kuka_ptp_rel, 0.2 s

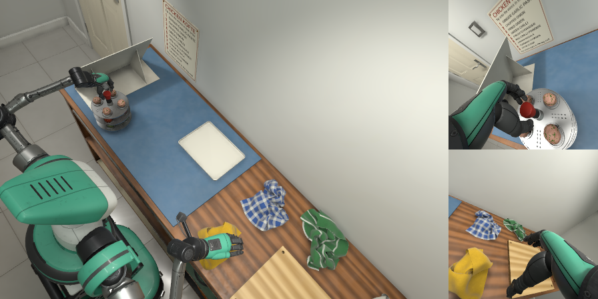R joints 106 99 -49 134 -102 97 -127, 378 -387 304, 21 -11 -97, 88 -41 24, 96, tips 15 -12 123, 21 106 124, 4 106 125, -13 107 122, -28 104 102. L joints 54 109 -26 113 84 -75 46, 437 488 221, 1 -1 -100, -86 -51 -1, 41, tips 15 -19 125, 24 -75 125, 6 -75 125, -10 -40 65, -21 -40 58. Torso joints 207. Base. Camera 116 -484 1354, 42 31 -85, 74 -66 13

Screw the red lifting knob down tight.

R: PTP_REL {A1 0.09, A2 0.08, A3 0.08, A4 0.10, A5 0.12, A6 0.07, A7 0.02}
L: PTP_REL {A1 -7.15, A2 -4.10, A3 8.94, A4 0.46, A5 -6.71, A6 -10.20, A7 13.44}
L: GRIP(40.2)
L: SET_thumb({thumb_x 0.1, thumb_y -2.1, thumb_z 0.0})
L: SET_index({index_x 0.0, index_y 2.0, index_z 0.0})
L: SET_middle({middle_x 0.0, middle_y 1.5, middle_z 0.0})
L: SET_ring({ring_x 0.1, ring_y 0.3, ring_z 1.1})
